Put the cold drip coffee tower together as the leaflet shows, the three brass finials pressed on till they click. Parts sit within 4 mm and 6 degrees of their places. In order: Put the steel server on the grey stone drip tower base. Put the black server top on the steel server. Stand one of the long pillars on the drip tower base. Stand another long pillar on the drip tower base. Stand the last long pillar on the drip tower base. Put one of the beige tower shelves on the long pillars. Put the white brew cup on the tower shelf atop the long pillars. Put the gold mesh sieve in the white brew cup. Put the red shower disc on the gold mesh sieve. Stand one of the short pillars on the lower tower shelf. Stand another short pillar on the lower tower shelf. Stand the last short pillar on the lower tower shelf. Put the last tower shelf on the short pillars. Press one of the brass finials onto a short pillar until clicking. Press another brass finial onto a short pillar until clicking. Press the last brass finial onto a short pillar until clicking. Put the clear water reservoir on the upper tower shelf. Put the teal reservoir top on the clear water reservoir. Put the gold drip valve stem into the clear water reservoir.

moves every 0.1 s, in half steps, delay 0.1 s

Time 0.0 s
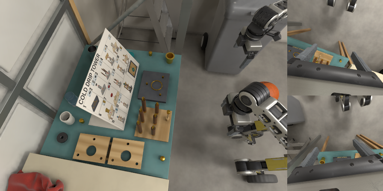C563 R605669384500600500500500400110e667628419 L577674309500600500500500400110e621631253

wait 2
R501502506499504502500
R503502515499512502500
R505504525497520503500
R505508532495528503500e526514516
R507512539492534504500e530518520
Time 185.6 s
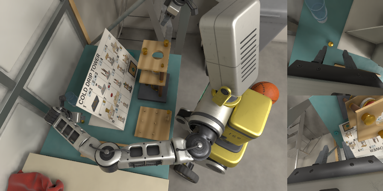C563 R520652427462591515463500407044e599637444 L407718329502595530600499495052e466659273

L488538511494490501500
L495526506496494502500
L500516503
L500510503
L500506500
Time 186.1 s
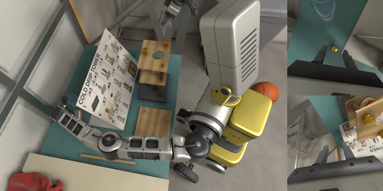C563 R520652427462591515463500407044e599637444 L404728332499597525600500503052e466664282

hold
L500500500
hold
L500502500
L500512500
L502522501
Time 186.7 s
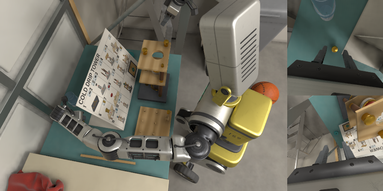C563 R520652427462591515463500407044e599637444 L404729332499597525600500503052e466664282

L502534501503498500500
L500542500
L498538499500500500500
L499526502
hold
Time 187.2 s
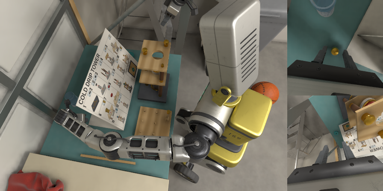C563 R520652427462591515463500407044e599637444 L404738332499596526600500504052e466669283

hold
L500500500500500500460
L500500500500500500460
L500500500500500500460
L500500500500500500490
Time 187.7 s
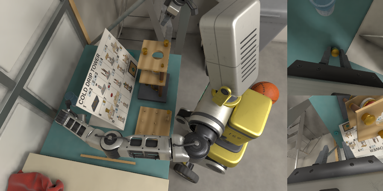C563 R520652427462591515463500407044e599637444 L404739332499596526600500504024e466670284

L501500498500500500490
L500500500500500500490
hold
L500500500
hold
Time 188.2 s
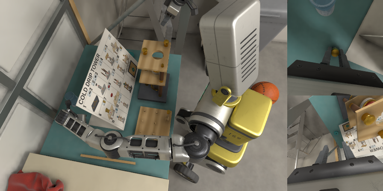C563 R520652427462591515463500407044e599637444 L404739332499596526600500504024e466670284

hold
hold
L500486500
L500470500
L504452495500502500500e495466481
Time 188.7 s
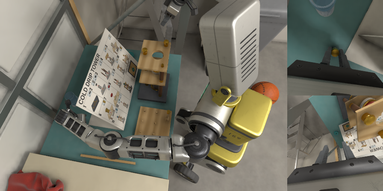C563 R520652427462591515463500407044e599637444 L404737332499596526600500504024e466670283

L509438492501504498500e497454469
L518422478501508498500e501450449
L529410467500512500500
L537408458500512500500
L542414452501514498500
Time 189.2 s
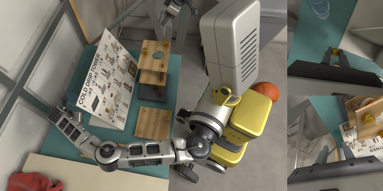C563 R520652427462591515463500407044e599637444 L409717327500596527600500497024e466658272

L546416453500516497500
L555418458498516499500
L565422468500516500500
L573426480501518498500
L581432496500520497500
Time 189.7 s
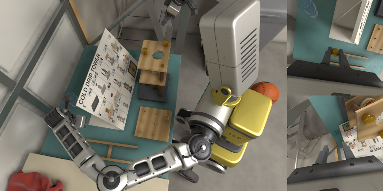C563 R520652427462591515463500407044e599637444 L424695316504596527598501483024e472648252

L588438510498520499500
L592446523498518499500e515474484
L593450532498518499500e509476495
L592454539500518497500e503480505
L590458545501518498500e501474514
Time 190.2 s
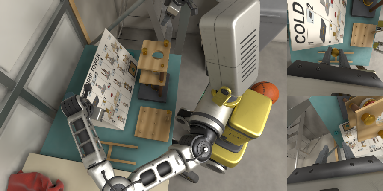C563 R520652427462591515463500407044e599637444 L448680320508597525594501466024e477643245

L589458549501518498500e498474522
L588456551500518500500e495472532
L583458553500516500500e495466540
L584458556500516497500e496462546
L582458557500516497500e498460553
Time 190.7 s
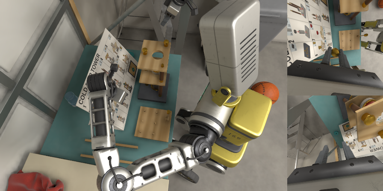C563 R520652427462591515463500407044e599637444 L472668334512597523587500451024e476635251

L580458560500516500500
L579458562502516501500
L577458563501516498500
L576460562501516498500
L576462562500516500500e519458572
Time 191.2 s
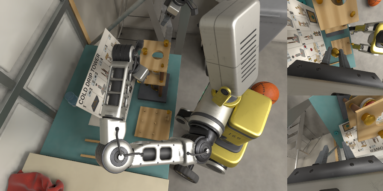C563 R520652427462591515463500407044e599637444 L493657351516597520579500438024e477624268

L577464563500516500500e524460574
L576468562501518498500e527468574
L564480555501516498500
L550492543502514501500
L534506528503512500500
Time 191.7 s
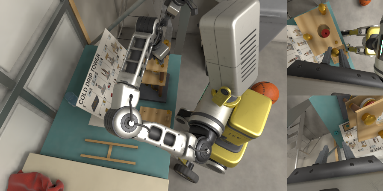C563 R520652427462591515463500407044e599637444 L513649367519597518568500427024e483615288

L519516515501508498500
L506520505
L502520501
L498516499
L498510499
